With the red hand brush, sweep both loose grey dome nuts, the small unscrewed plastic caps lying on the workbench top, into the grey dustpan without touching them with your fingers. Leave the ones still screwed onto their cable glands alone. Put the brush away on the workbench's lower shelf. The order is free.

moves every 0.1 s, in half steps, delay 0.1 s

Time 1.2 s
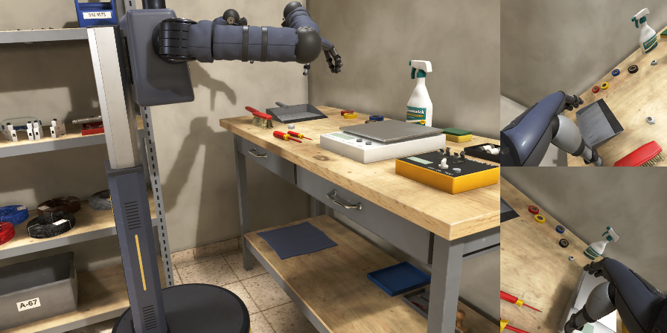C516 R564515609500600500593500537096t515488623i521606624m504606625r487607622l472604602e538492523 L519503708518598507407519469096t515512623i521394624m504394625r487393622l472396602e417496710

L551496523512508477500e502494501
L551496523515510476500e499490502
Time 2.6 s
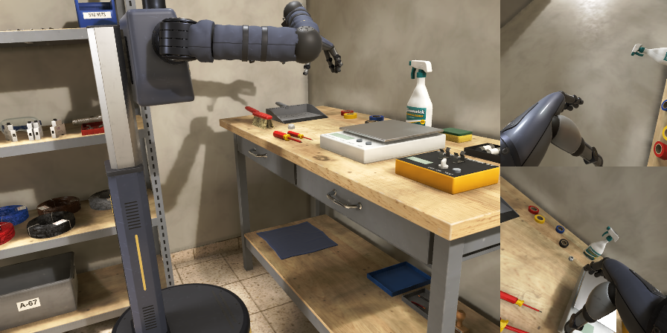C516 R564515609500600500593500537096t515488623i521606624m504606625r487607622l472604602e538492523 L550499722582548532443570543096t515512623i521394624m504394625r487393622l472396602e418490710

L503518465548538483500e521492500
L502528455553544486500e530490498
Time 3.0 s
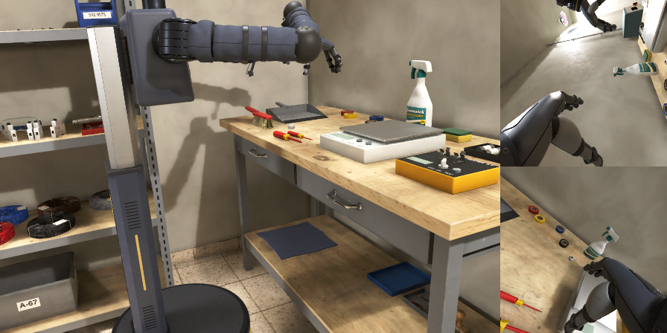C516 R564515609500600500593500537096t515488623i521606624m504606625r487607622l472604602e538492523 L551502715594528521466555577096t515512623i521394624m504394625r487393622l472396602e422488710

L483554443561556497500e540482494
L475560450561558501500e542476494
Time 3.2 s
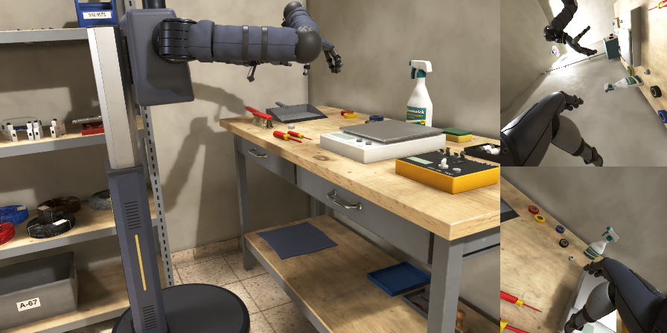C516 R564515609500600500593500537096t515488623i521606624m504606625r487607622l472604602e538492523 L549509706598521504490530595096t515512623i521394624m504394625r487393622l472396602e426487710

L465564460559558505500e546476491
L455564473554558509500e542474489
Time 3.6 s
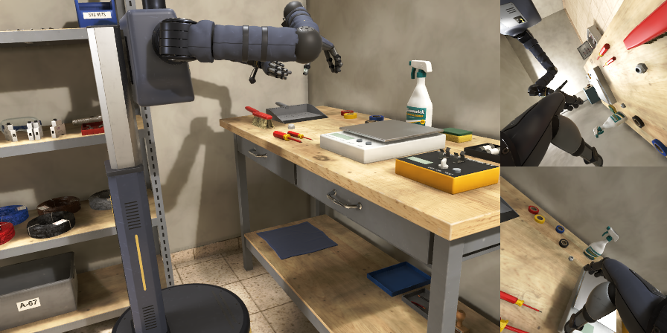C516 R564515609500600500593500537096t515488623i521606624m504606625r487607622l472604602e538492523 L540524698591531472533488594096t515512623i521394624m504394625r487393622l472396602e435482708

L439544516542550523500
L437532527538546526500e535474485
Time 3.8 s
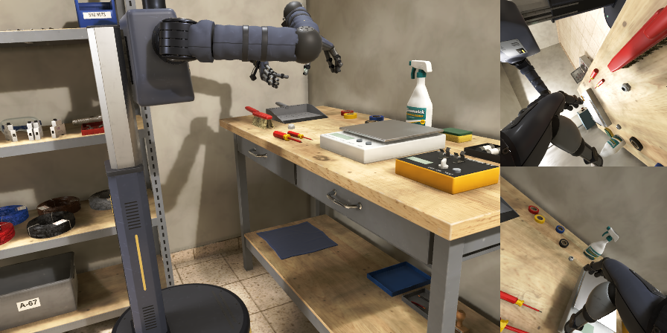C516 R564515609500600500593500537096t515488623i521606624m504606625r487607622l472604602e538492523 L533530698581544461552475582096t515512623i521394624m504394625r487393622l472396602e439479707

L438520534533540527500e534470484
L440508538529534527500
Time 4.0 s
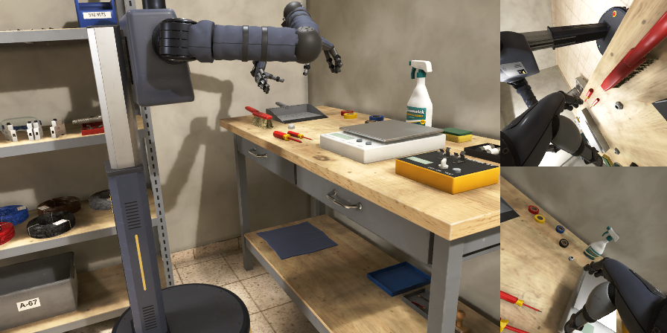C516 R564515609500600500593500537096t515488623i521606624m504606625r487607622l472604602e538492523 L526534702569557456568471568096t515512623i521394624m504394625r487393622l472396602e443477706

L445498538527530526500
L452492538523524524500
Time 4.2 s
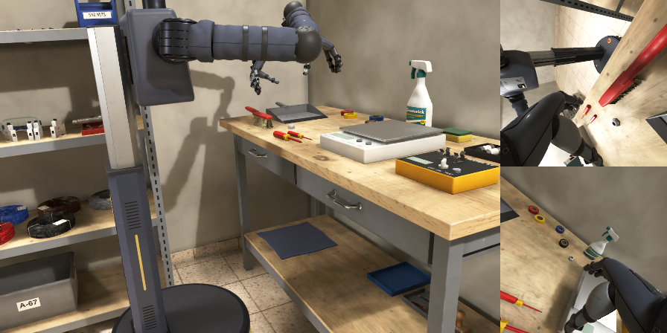C516 R564515609500600500593500537096t515488623i521606624m504606625r487607622l472604602e538492523 L518535706557568454578472556096t515512623i521394624m504394625r487393622l472396602e445474704

L458488534519520524500
L466484529514516519500
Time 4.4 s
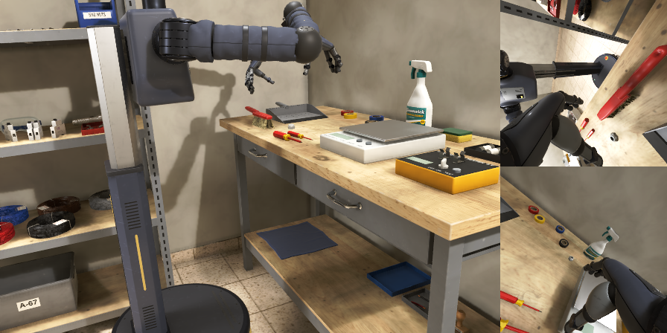C516 R564515609500600500593500537096t515488623i521606624m504606625r487607622l472604602e538492523 L512534711546577456585475546096t515512623i521394624m504394625r487393622l472396602e447472703

L474486522512510516500
L480488516509508512500
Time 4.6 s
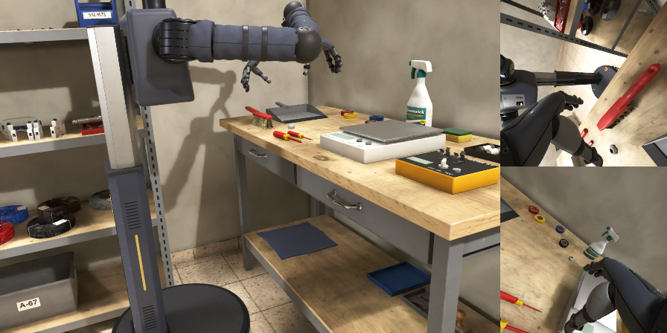C516 R564515609500600500593500537096t515488623i521606624m504606625r487607622l472604602e538492523 L508533714538582457589479540096t515512623i521394624m504394625r487393622l472396602e449470702

L488490509505506507500
L494496503503502504500
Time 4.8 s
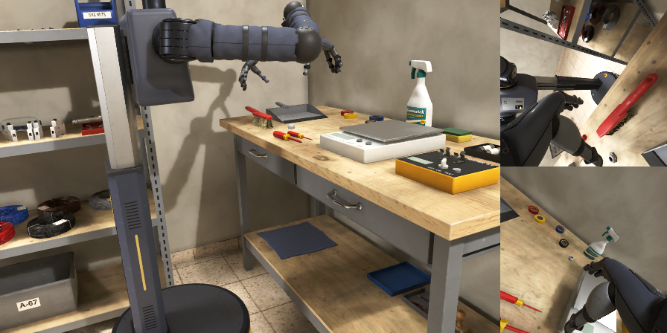C516 R564515609500600500593500537096t515488623i521606624m504606625r487607622l472604602e538492523 L506531716534585459591482537096t515512623i521394624m504394625r487393622l472396602e450469702

hold
L500500500
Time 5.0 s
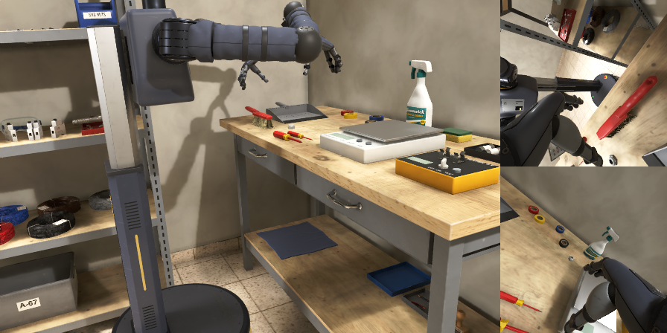C516 R564515609500600500593500537096t515488623i521606624m504606625r487607622l472604602e538492523 L506531716533585459591482537096t515512623i521394624m504394625r487393622l472396602e450469701

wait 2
R500502500 L501504498
R500516500e500516500 L500516500e504512497
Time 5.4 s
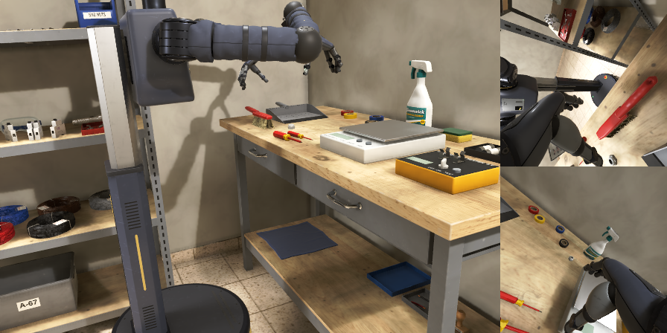C516 R564515609500600500593500537096t515488623i521606624m504606625r487607622l472604602e538492523 L506531716533585459591482537096t515512623i521394624m504394625r487393622l472396602e450469701

R498534499e500534500 L500532500e504530497
R500544500e500546500 L500544500e501544498
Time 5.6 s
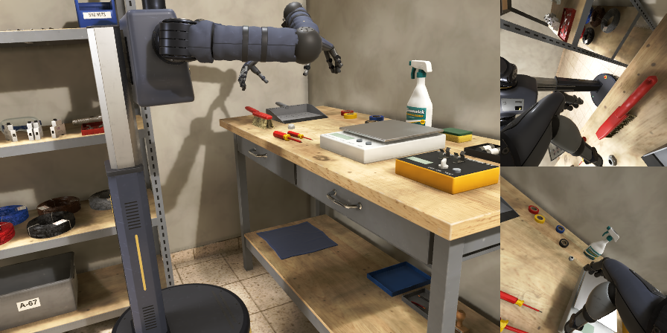C516 R564516609500600500593500537096t515488623i521606624m504606625r487607622l472604602e538493523 L506533716533585459591482537096t515512623i521394624m504394625r487393622l472396602e450470701

R502548501e500546500 L500548500e500546500
R500546500e500546500 L500546500e502546501
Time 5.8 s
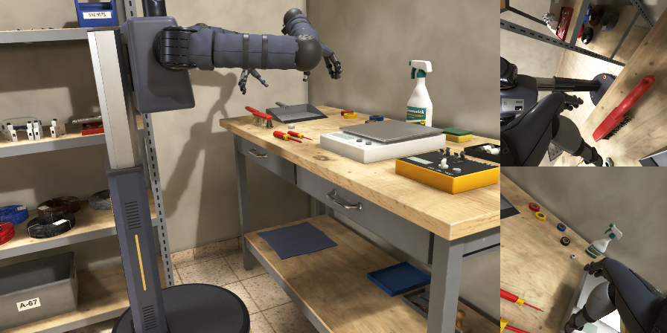C516 R563521609500600500593500537096t515488623i521606624m504606625r487607622l472604602e538498523 L506538716533585459591483537096t515512623i521394624m504394625r487393622l472396602e450475701

R498536499e500542500 L500538500e500542500
R498522499e500526500 L500522500e500528500
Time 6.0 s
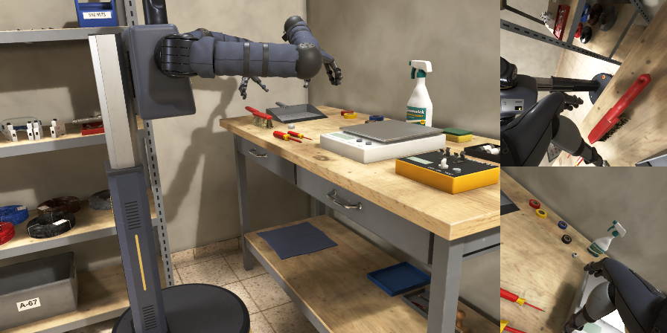C516 R564527609500600500593500537096t515488623i521606624m504606625r487607622l472604602e538504523 L506544716533585459591483537096t515512623i521394624m504394625r487393622l472396602e450480701

hold
hold
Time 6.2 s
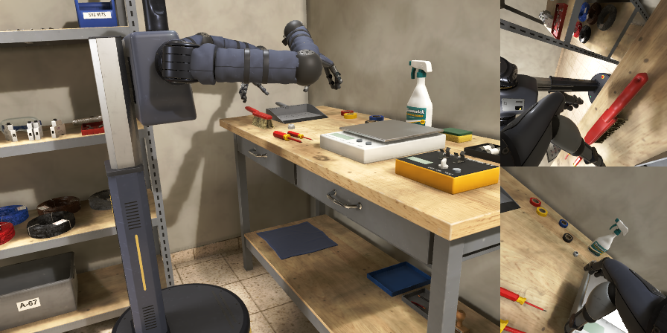C516 R563530609500600500593500537096t515488623i521606624m504606625r487607622l472604602e538507523 L506546716533585459591482537096t515512623i521394624m504394625r487393622l472396602e450484701

hold
hold
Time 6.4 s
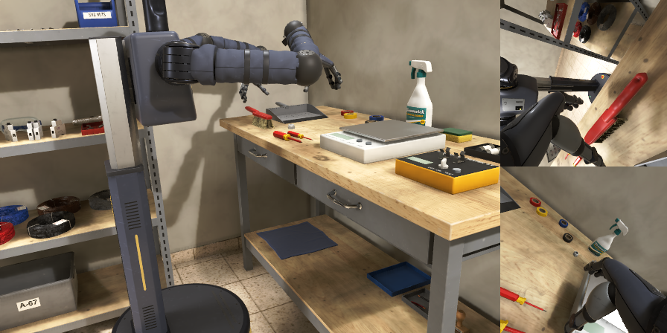C516 R563530609500600500593500537096t515488623i521606624m504606625r487607622l472604602e538507523 L506546716533585459591482537096t515512623i521394624m504394625r487393622l472396602e450484701

hold
R487496495501506494500 L501518498t500493501i500507501m500508500r500508500l500505503
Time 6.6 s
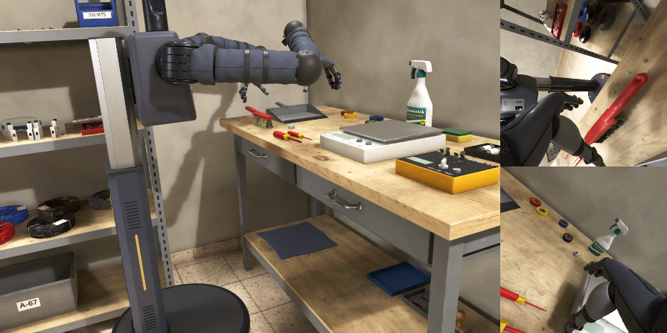C516 R563530609500600500593500537096t515488623i521606624m504606625r487607622l472604602e538507523 L506546716533585459591482537096t515512623i521394624m504394625r487393622l472396602e450484701

R472492489503514486500 L499538497499502502500t500489501i500512501m500512500r500512500l500509505e505528503
R459486484505522478500 L498548499t500488501i500514501m500512500r500512500l500509504e507538504
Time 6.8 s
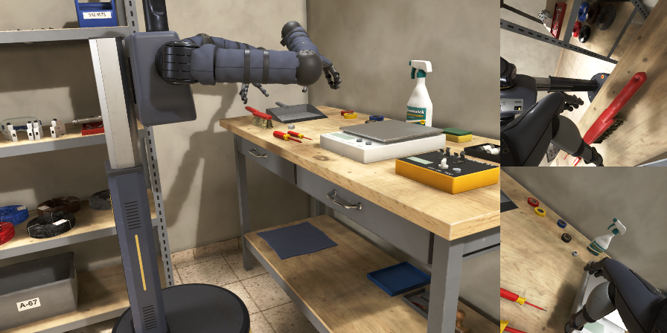C516 R562529608503600501594497534096t515488623i521606624m504606625r487607622l472604602e538507523 L506549716532585459591483537094t515508624i521399625m504398625r488398622l472398604e451484701

R449484481505528473500e502470501 L500552500t500488500i500511500m500512500r500512500l501510504e503540504
R444484481504528472500e503446511 L500548500t500488500i500511500m500512500r500512500l501508503
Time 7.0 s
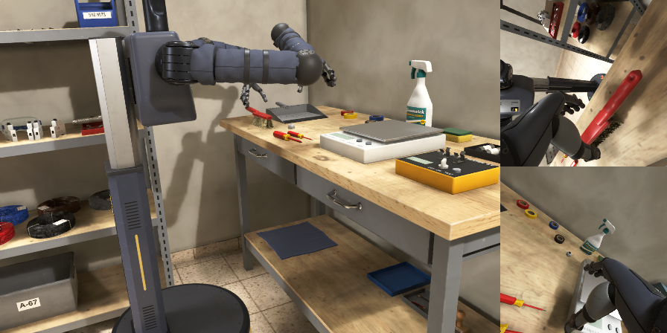C516 R557528607513599502596487525096t515488623i521606624m504606625r487607622l472604602e538507522 L506555716532585459592483536078t515500624i521408626m504406625r488406622l472405607e451489701

R444484481504528472500e502440522 L498542499t500488500i500511500m500512500r500512500l500510502
R454486484505524478500e499448522 L500534500t500488500i500511500m500511500r500511500l500510501
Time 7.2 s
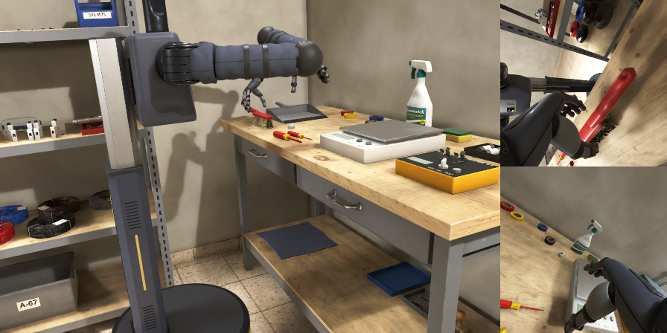C516 R551526604524597502596476514096t515488623i521606624m504606625r487607622l472604602e539501523 L506560716532585459592483536063t515492624i521415626m504414625r488414622l473410609e452493702

R468490487504518484500e498464524 L500530500t500491500i500503500m500502500r500505500
R484498491499510493500e499484515 L500520500t500499500i500502500m500502500r500502500l500500499
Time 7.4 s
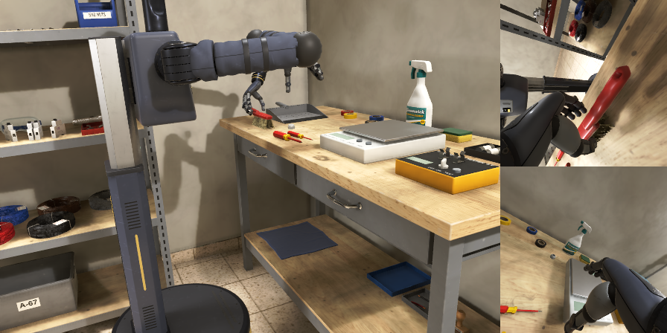C516 R547524603532595502595468505096t515488623i521606624m504606625r487607622l472604602e539495525 L506564716532585459592483536049t515485624i521422626m504421625r488421622l473418610e452494702

R496498500 L503504499t500498500i500506500m500505500r500505500l500503500
Lt500497500i500506500m500505500l500504500
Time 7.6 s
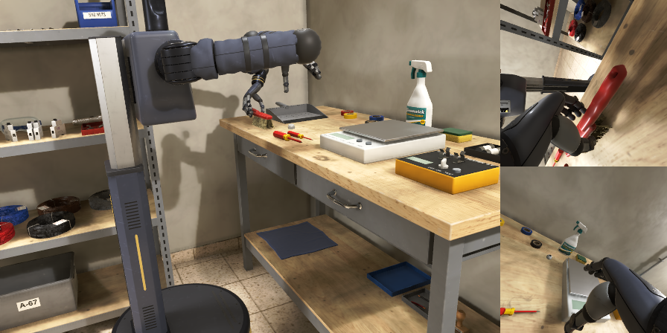C516 R546524602534594501594466502096t515488623i521606624m504606625r487607622l472604602e538493527 L506565716532585459592483536048t515484625i521422626m504421625r488421622l472418609e453495701

R500498500500500500500 Li500506500m500505500r500505500l500505500
Lt500496500i500506500m500505500r500505500l500504500
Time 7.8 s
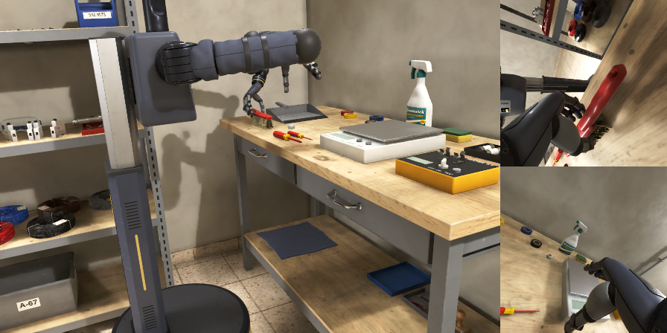C516 R546524602534594501594466502096t515488623i521606624m504606625r487607622l472604602e538493527 L506565716532585459592483536041t515482624i521427626m504425625r488426622l472422609e453496701

Lt500496500i500506500m500505500r500505500l500504500
Lt500496500i500504500m500505500r500505500l500505500
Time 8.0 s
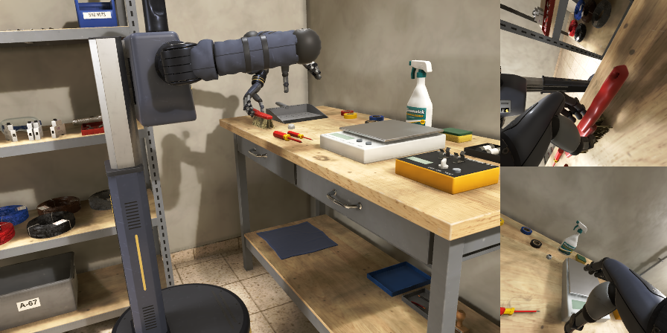C516 R546524602534594501594466502096t515488623i521606624m504606625r487607622l472604602e538493527 L506565716532585459592483536037t515480625i521430626m504428625r488429622l472424609e453496701

Lt500501500i500501500m500505500r500505500l500505500
Lm500505500r500505500l500505500
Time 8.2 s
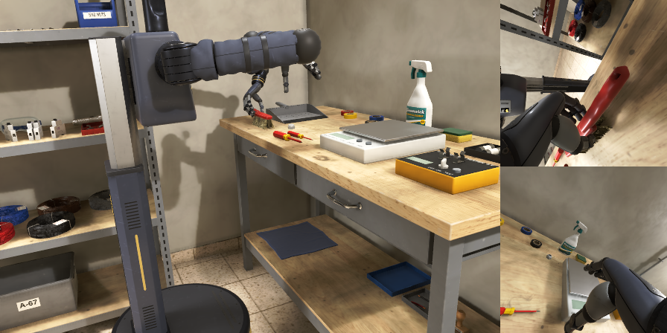C516 R546524602534594501594466502096t515488623i521606624m504606625r487607622l472604602e538493527 L506565716532585459592483536034t515480625i521430626m504431625r488432622l472427609e453496701

Lt501490498i500507498m500502499r500505500l500508500
Lt502471493i499516496m500504498l500506500
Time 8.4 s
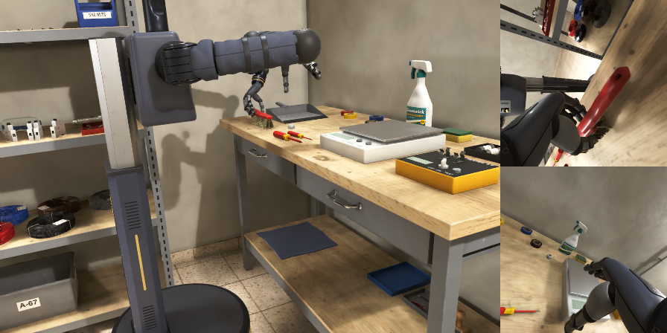C516 R546524602534594501594466502096t515488623i521606624m504606625r487607622l472604602e538493527 L506565716532585459592483536035t515482625i521431626m504433626r488435622l472430609e453496701

Lt504458484i499522492m500508496
Lt505457482i499525491m500512495
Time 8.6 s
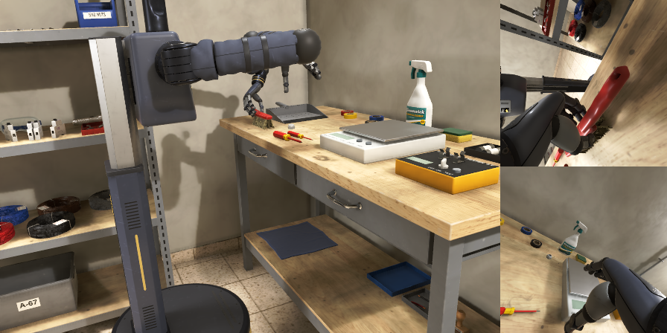C516 R546524602534594501594466502096t515488623i521606624m504606625r487607622l472604602e538493527 L506565716532585459592483536031t515478624i521431626m504432625r487436622l472435609e453496701

Lt505458482i499527490m501514495r501508497l500501500
Lt504460483m501514495
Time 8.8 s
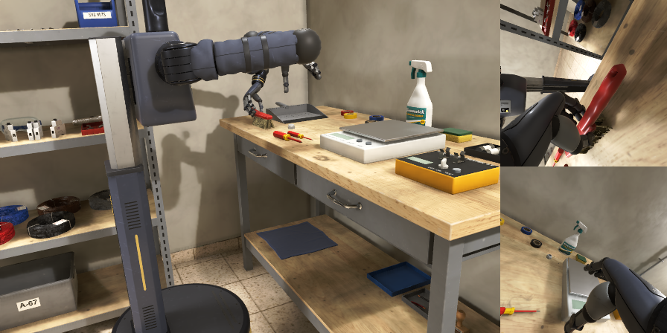C516 R546524602534594501594466502096t515488623i521606624m504606625r487607622l472604602e538493527 L506565716532585459592483536030t515476624i521430626m504431625r487436622l472435609e453496701

hold
Lt504459482r501507498
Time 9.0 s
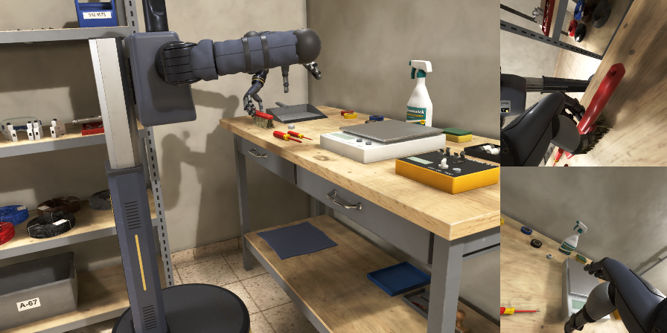C516 R546524602534594501594466502096t515488623i521606624m504606625r487607622l472604602e538493527 L506565716532585459592483536030t516476624i519431626m504432625r488437622l472436609e453496701

hold
L500496500
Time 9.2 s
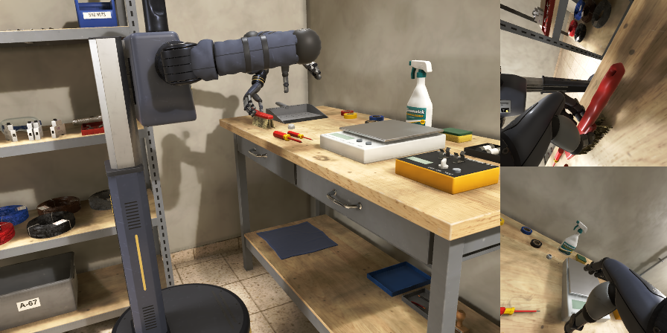C516 R546524602534594501594466502096t515488623i521606624m504606625r487607622l472604602e538493527 L506565716532585459592483536030t516476624i519431626m504432625r488437622l472436609e453496701

L500480500
L499456497
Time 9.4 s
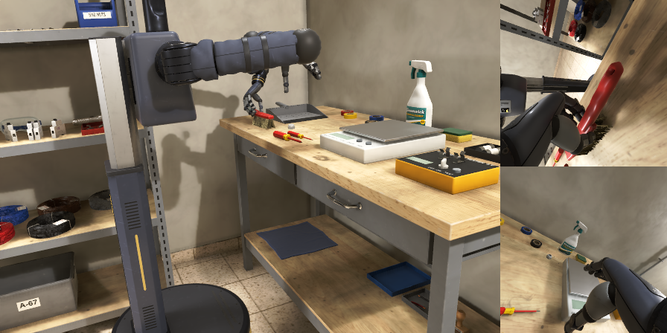C516 R546524602534594501594466502096t515488623i521606624m504606625r487607622l472604602e538493527 L506564716532585459592483536030t517476624i519431626m504432625r488437622l472436609e453496701

L502426492t501459482i501528490
L509412480500498500500
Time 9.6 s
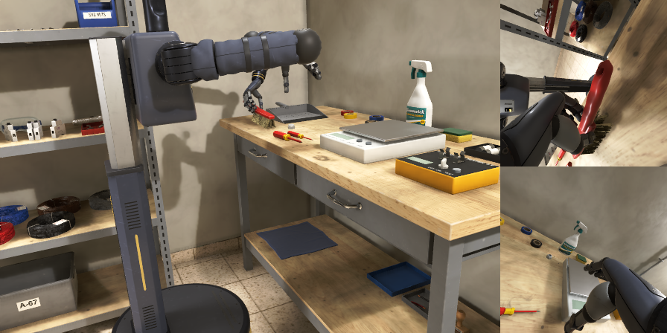C516 R546524602534594501594466502096t515488623i521606624m504606625r487607622l472604602e538493527 L506559716532586459592483536030t517476624i519430626m504432626r488442620l472436609e452493702

L525436454498496499500
L542472432498494499500
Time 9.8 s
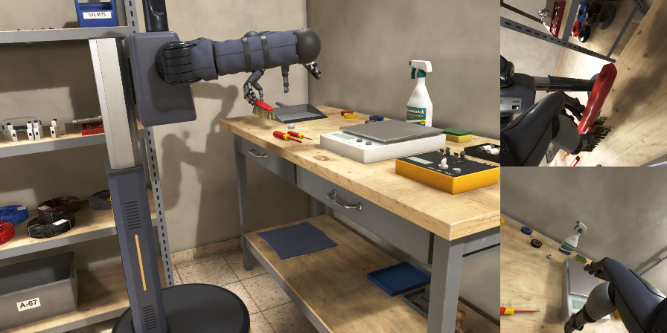C516 R546524602534594501594466502096t515488623i521606624m504606625r487607622l472604602e538493527 L508549713532586459591483537030t514476624i522431626m505431626r488443620l472436609e450488702

L551500423500494500500
L552512421500494500500t507460483m500516494r499499501e524494486
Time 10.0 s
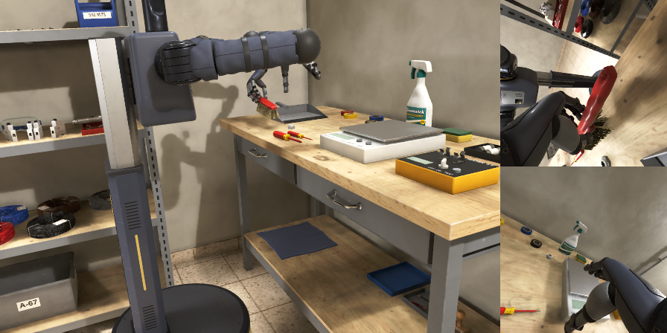C516 R546524602534594501594466502096t515488623i521606624m504606625r487607622l472604602e538493527 L513548704533586460590483539030t512475624i523431626m505430626r488443620l472436609e451486702

L548514421498494499500e531496485
L545512422498496499500e532502483
